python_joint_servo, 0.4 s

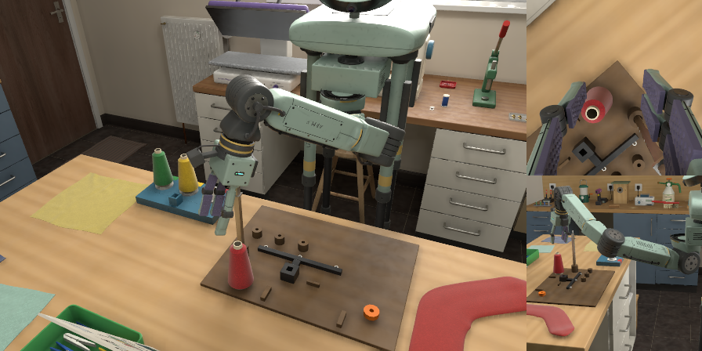R joints -34 106 65 71 81 99 -1, 844 -79 1076, 24 -23 -94, -66 -75 1, 56. Torso joints 602. Base. Camera 1388 294 1576, -76 -37 -53, -42 91 -3
arm.servo_j([-0.593, 1.849, 1.138, 1.235, 1.420, 1.720, -0.023])
arm.gripper.move(0.056)
torso.move(0.602)
base.move(0.000, 0.000, 0.000)

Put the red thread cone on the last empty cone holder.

arm.servo_j([-0.713, 1.797, 1.134, 1.346, 1.431, 1.693, 0.006])
